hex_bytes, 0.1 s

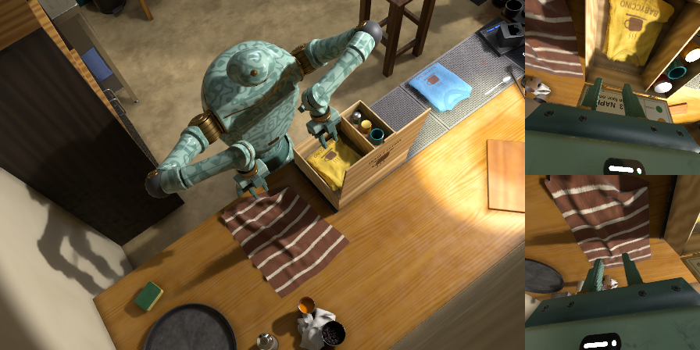R -217 1390 619, 15 97 -19, 80 -1 60, 35. L 36 1382 795, 19 95 -25, 80 0 60, 37. Base. Camera 1650, -13 89 44, 99 15 0

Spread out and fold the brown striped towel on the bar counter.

800800800800800800AFA800800800800800800A9680B7417FF
